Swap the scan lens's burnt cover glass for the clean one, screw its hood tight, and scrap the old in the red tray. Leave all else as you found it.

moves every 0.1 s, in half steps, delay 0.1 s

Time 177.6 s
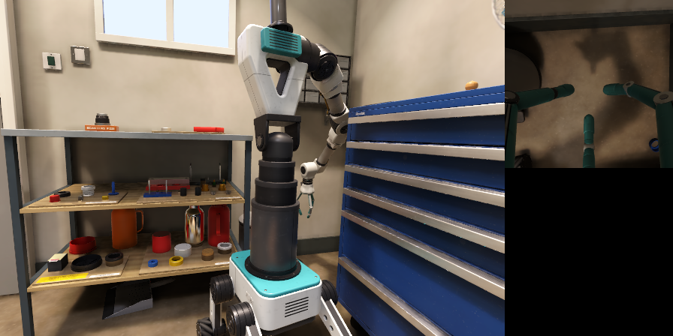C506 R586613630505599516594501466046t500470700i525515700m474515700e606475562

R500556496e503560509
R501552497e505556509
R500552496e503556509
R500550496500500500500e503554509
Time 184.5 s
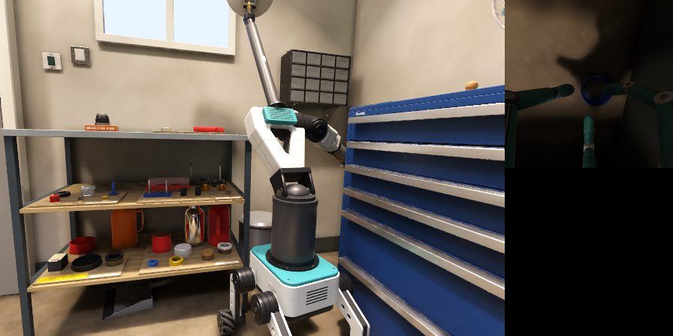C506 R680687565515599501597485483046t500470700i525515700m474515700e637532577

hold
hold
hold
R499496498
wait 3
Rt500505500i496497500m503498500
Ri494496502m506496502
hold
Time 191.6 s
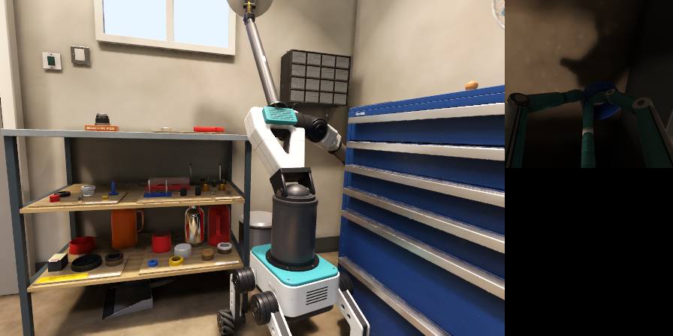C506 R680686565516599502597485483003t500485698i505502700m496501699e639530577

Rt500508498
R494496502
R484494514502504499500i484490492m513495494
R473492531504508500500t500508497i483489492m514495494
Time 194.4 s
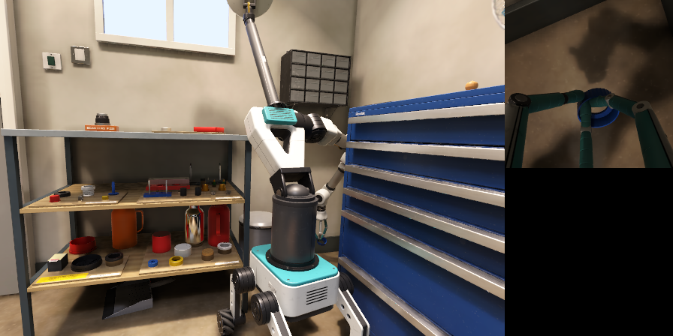C506 R610653639506598517578506438002t500487698i499505699m497497698e639504593

R485482510501502502500
hold
hold
hold
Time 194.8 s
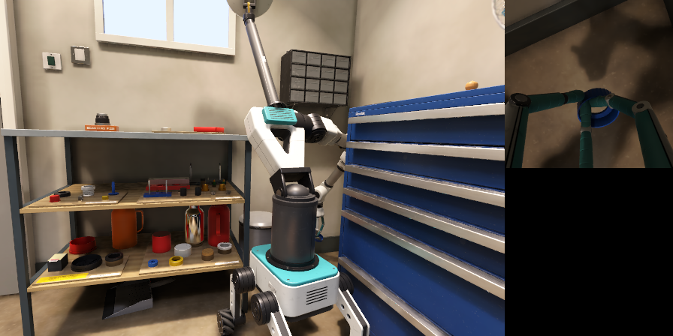C506 R607650642505598517577507437002t500487698i499505699m497497698e640503593

B500501500
B498509500
B495524501
B493540502
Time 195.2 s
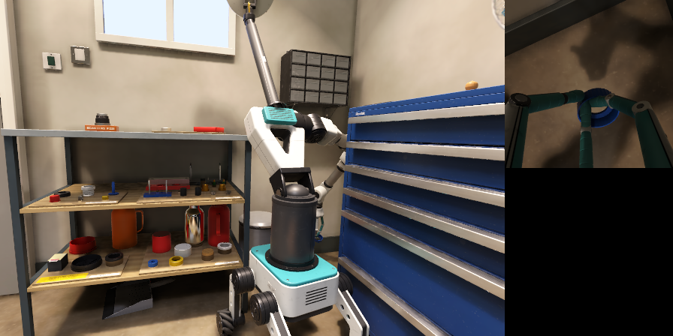C506 R605651641504599517577507437002t500487698i499505699m497497698e639503593

R494488496 B491549502
B491549502
B492540502
B496523501
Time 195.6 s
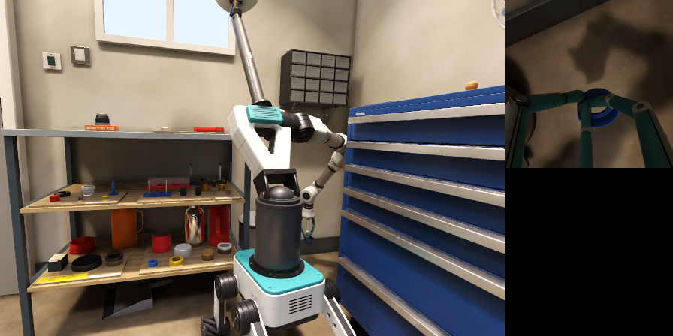C506 R588649630505598517578507437002t500487698i499505699m497497698e623503582

hold
hold
hold
hold
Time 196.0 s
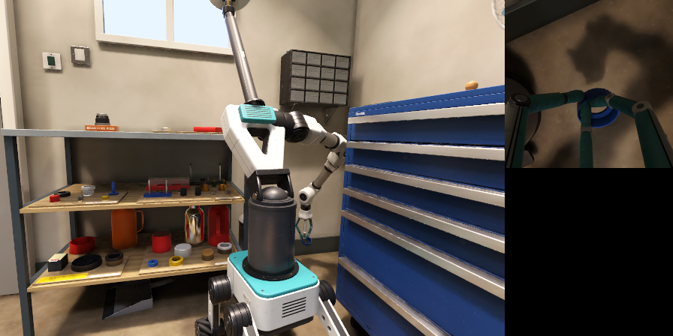C506 R585650628504598517578507437002t500487698i499505699m497497698e618504580

hold
hold
hold
hold
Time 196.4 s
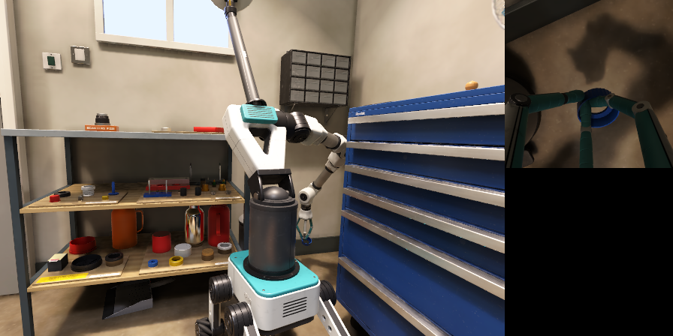C506 R585650628504598517578507437002t500487698i499505699m497497698e618503579

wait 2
R497492499
R498486501e499502496
R499476503e499496492
R498468501503500501500e500488487
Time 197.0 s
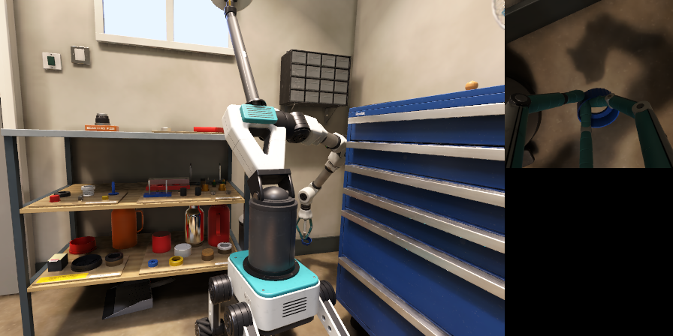C506 R585649628504598517578507437002t500487698i499505699m497497698e618503579

R498460501e500482487
R498452501e499476485
R498444501e500468483
R498436501e499462481
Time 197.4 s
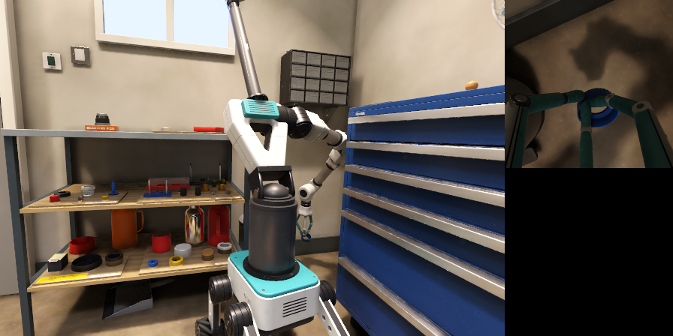C506 R584643629504598518578508438002t500487698i499505699m497497698e619499576

R497430499e501458480
R497430499e501456480
R499432498e500458483
R497436499e498460484
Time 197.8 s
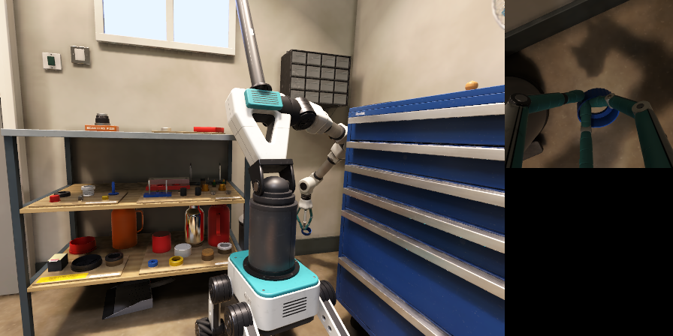C506 R584633629504598518578509438002t500487698i499505699m497497698e620492573

R499440498e496462484
R497442499502500499500e494462485
R499442498e494460485
R499440498e494460485
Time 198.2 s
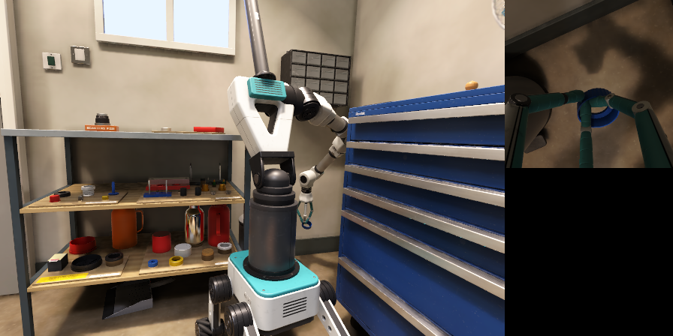C506 R584623629504598518578509438002t500487698i499505699m497497698e620484570

R501438497e494458485
R499438496e494458485
R497440499e493460486
R499440498e493460486
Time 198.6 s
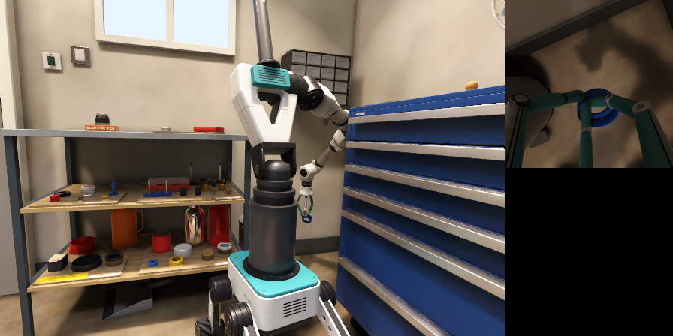C506 R584613629504598519578509438002t500487698i499505699m497497698e620476567

R499440498e491460488
R500442496e491460488
R500440496e493458488
R500442496e493460488
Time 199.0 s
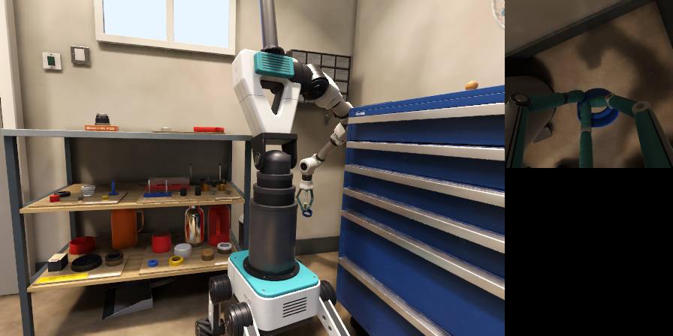C506 R584604629504598519578509438002t500487698i499505699m497497698e619469565

R499442496e491460488
R499442496e491460488
R499442496e491460488
R499442498e490460489
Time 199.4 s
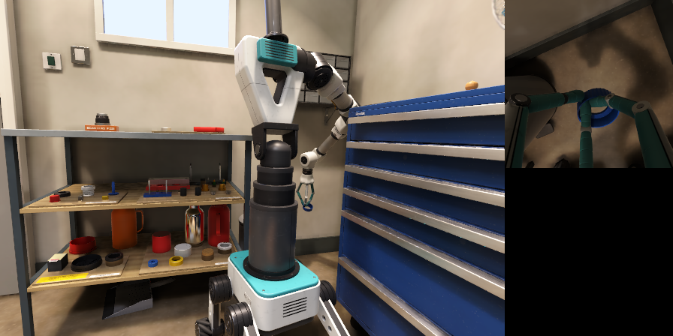C506 R584595629504598519578509438002t500487698i499505699m497497698e619461562

R499442496e490458491
R499440496498500501500e492458490
R500442496e492458490
R500444496e492460490
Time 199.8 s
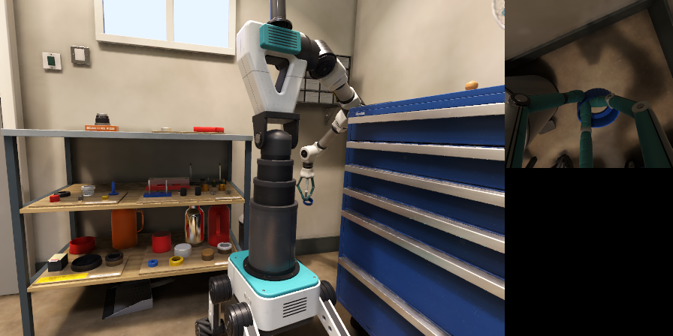C506 R584586629504598519578509438002t500487698i499505699m497497698e618453560

R499446496e490460491
R499444496e490458491
R499442496499500498500e490456491
R501440497e491456493
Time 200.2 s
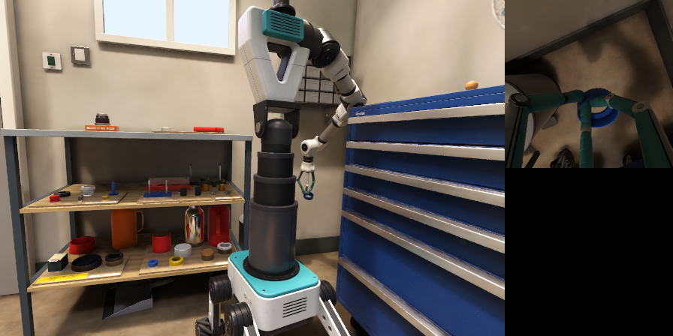C506 R584577629504598518578509438002t500487698i499505699m497497698e617446559

R499440496e493456492
R500444496e493458492
R500442496e495456491
R500444496e493456494
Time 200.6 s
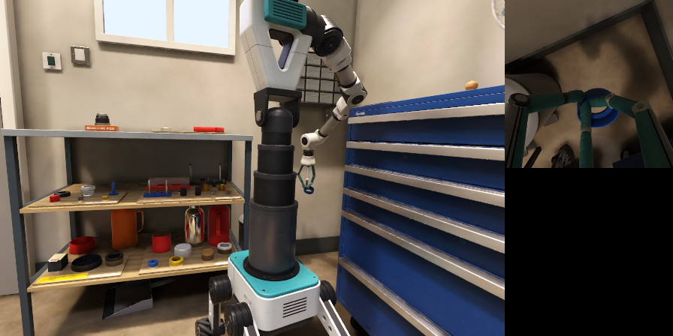C506 R585568628504598518578508437002t500487698i499505699m497497698e616437557

R499444496e493456494
R499446496e493458494
R499446496e493460494
R499448496e492460495
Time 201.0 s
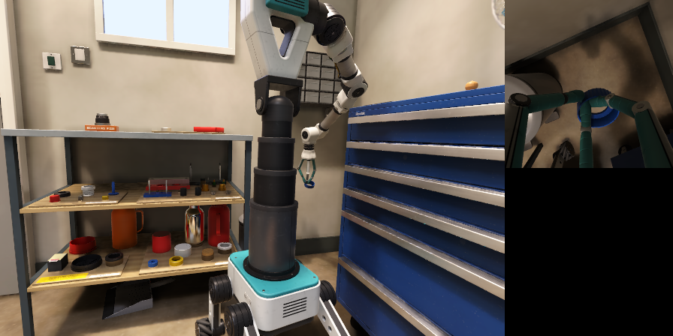C506 R585560628504598517578508438002t500487698i499505699m497497698e616429556

R499452496e490462495
R500460496e488468496
R500468496e490480497
R499476498e494488496
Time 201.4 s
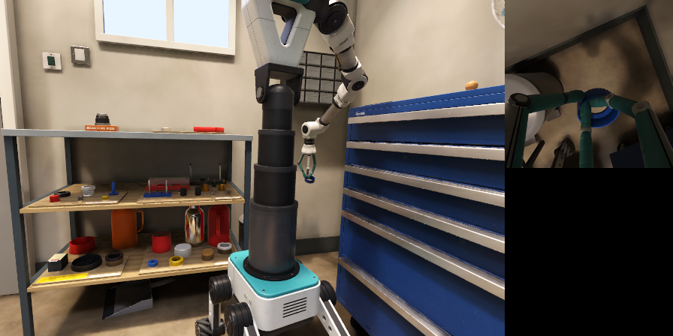C506 R585552628504598517578508437002t500487698i499505699m497497698e615422555

R497484497
R499490496
hold
hold
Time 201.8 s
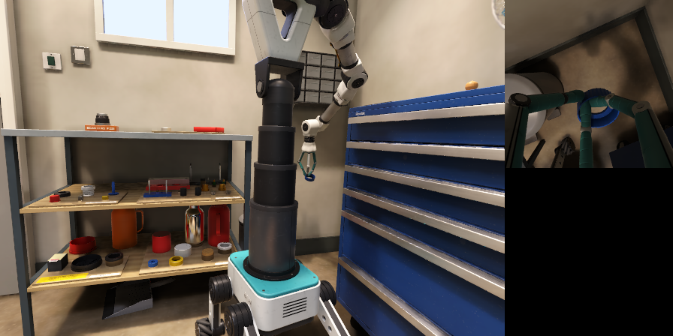C506 R585550628504598517578508437002t500487698i499505699m497497698e615420555

hold
R494476496500502500500
R490454491503504501500
R484426487503506501500
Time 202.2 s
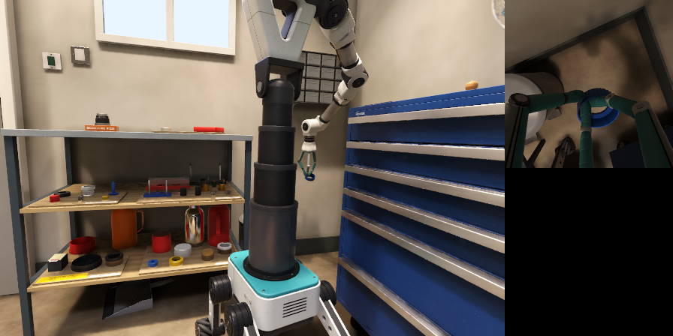C506 R584549628504598517577508437002t500487698i499505699m497497698e615420555

R480408480505508502500
R473390480505510502500
R472378476505512502500
R469368475506514504500
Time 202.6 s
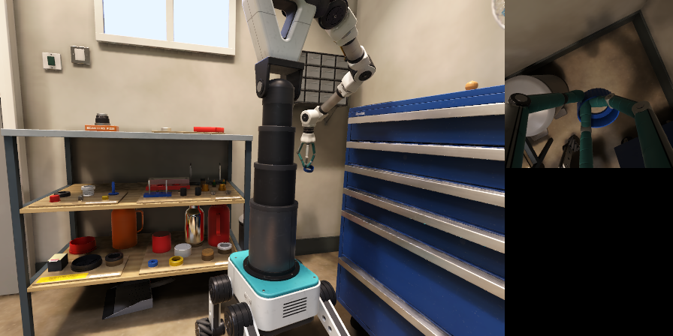C506 R581534625504598520574511434002t500487698i499505699m497497698e622412553

R469364473506514504500t500514495i482484489m520493491
R469364473508514504500t500517494i478482487m524491489
R467364474508514504500t500520492i475480484m527490486
R467364474506514504500t500523491i473478482m530488484
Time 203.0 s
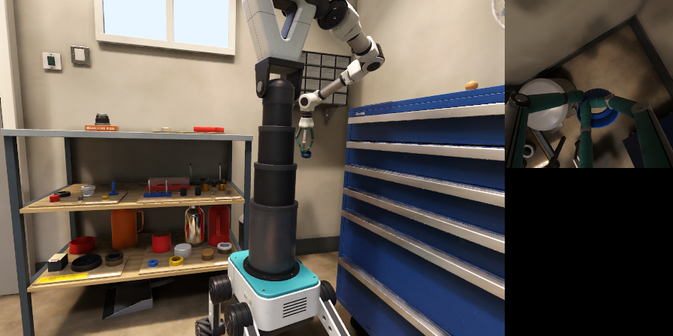C506 R576512622504597524569515429003t500487698i497505699m497496698e630401549

R467364474506514504500t500525489i470476479m533486481
R466364472506512504500t500526489i469475478m535485480
R461366470507512506500t500523491i473477481m532487483
R450374463507512508500t500526489i471475478m535485479
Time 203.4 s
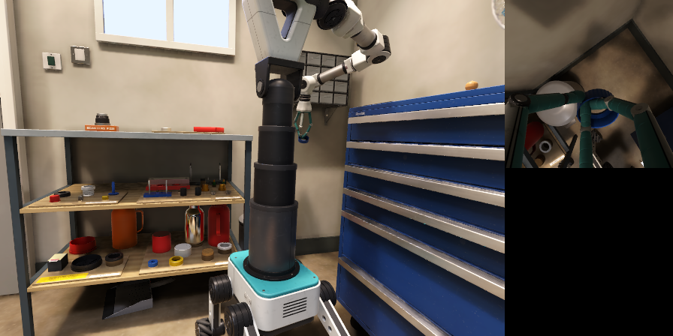C506 R571490618503596528562520425003t500488697i495505698m497496698e635394546

R436386455506514511500t500522491i474477481m531487482
R419402449506514511500t500518493i479479485m527490486
R406418441505512513500t500511496i488484491m518495492
R396432438506512515500t500510497i489485492m516496493e479496525
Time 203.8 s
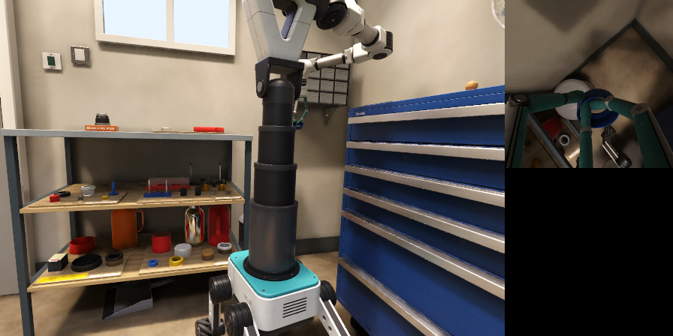C506 R560472612500595532555527421004t500487698i495506698m497496698e636389544

R393438435506512517500e476498528
R395442435506510517500m516497494e468502533
R397446436504510516500
R406452443503508514500
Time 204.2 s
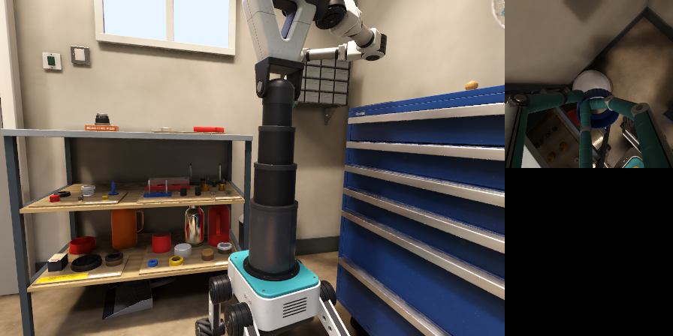C506 R542462602493593536547535419004t500486698i496505699m497496698e632390549

R420458451502508512500
R436468460502506510500
R450474469503504507500
R469482480502502506500
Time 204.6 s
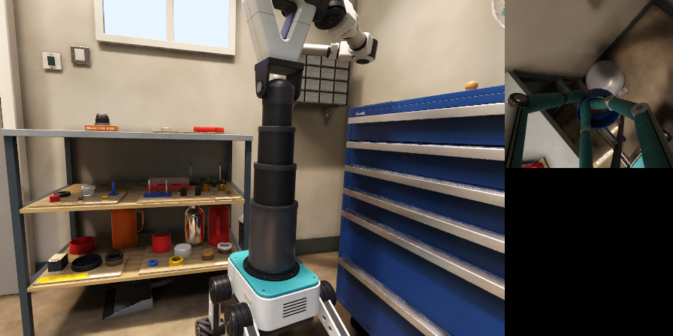C506 R529456595489592538541539418004t500486698i496506699m497496698e625392556

hold
hold
hold
hold
hold
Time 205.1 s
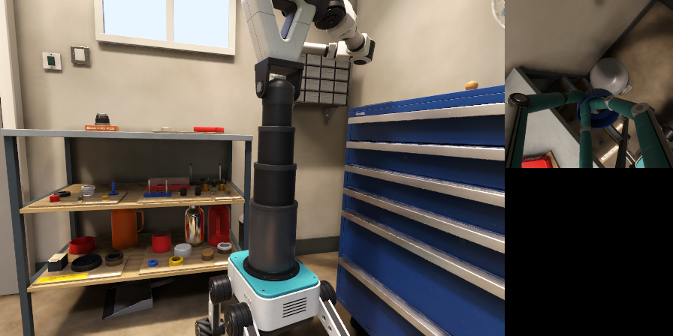C506 R526454593487591538540540418004t500486698i496506699m497496698e623392558

hold
R499500496
hold
hold
R497498497
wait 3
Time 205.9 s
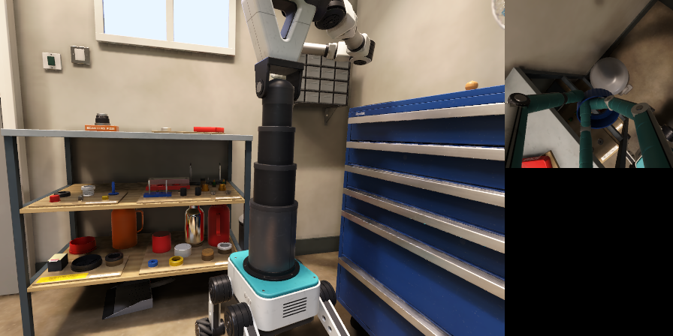C506 R526455593487591538540540418004t500486698i496506699m497496698e623393558

R499496496 B499504498
B496516493
B493532486
B490546480
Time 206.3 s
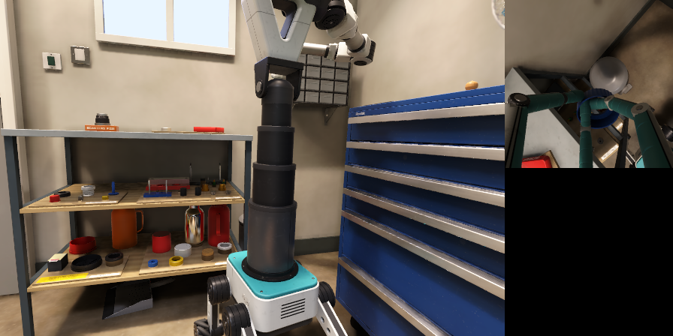C506 R526455592487592538539540417004t500486698i496506699m497496698e622393556

B489552477
B489550478
B491540482
B494523488
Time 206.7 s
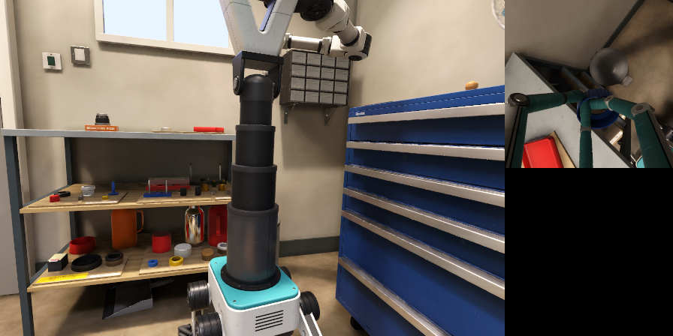C506 R514454577491591540534540415004t500486698i496506699m497496698e609393539

B498508495
B501503499
B502510499
B502520497
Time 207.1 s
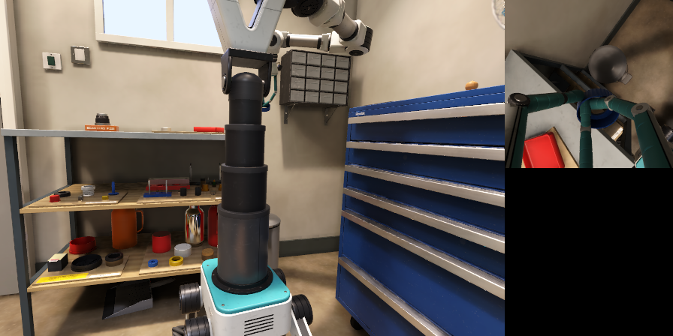C506 R514455575491591539532540414004t500486698i496506699m497496698e608392530

B502530496
R476490488501500497500 B502538495
B503544493
B504548492
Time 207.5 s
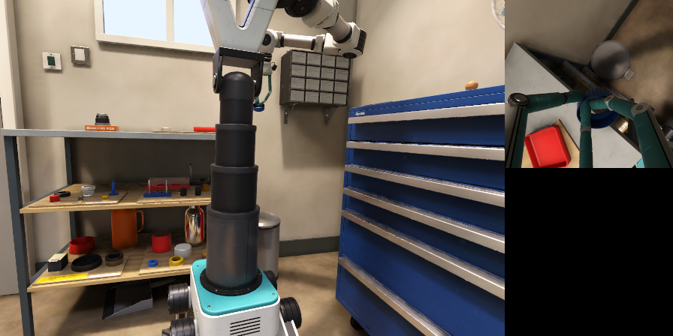C506 R504455572491591539531540414004t500486698i496506699m497496698e597393528

B504552491
B504556491
B505561490
B506566490
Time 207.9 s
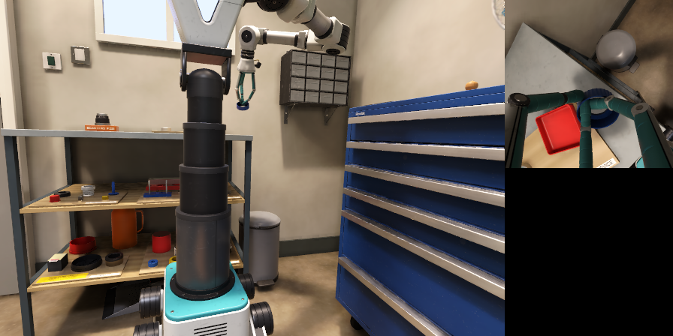C506 R485454565493591540529540413004t500486698i496506699m497496698e578393520

B506570489
B506573488
B506575488
B506576488
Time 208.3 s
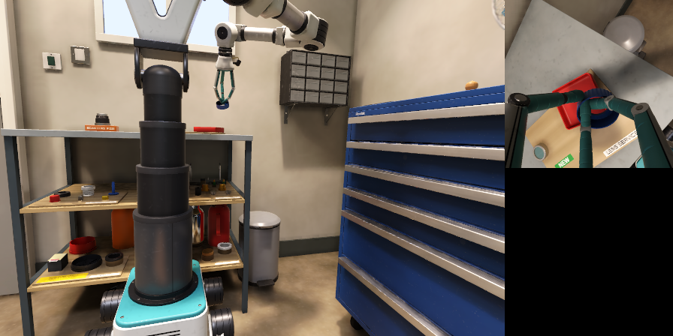C506 R461454558494592540526540412004t500486698i496506699m497496698e553393510

B506576488
B506576488
B506575488
B506573489
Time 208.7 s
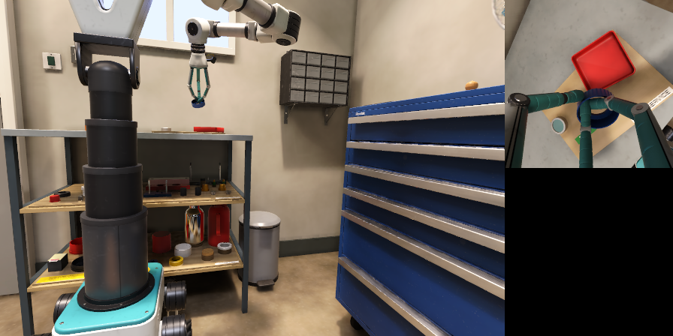C506 R434454551495592540523540411004t500486698i496506699m497496698e526393500

B505570489
B505567489
B505564490
B505560491
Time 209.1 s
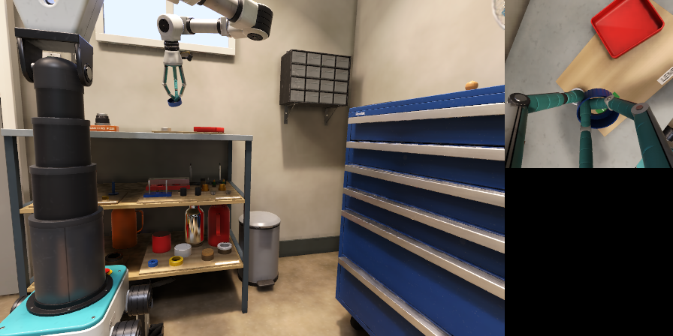C506 R410454545497592540520540411004t500486698i496506699m497496698e499393491

B504554491
B504548492
B503542493
B503536494
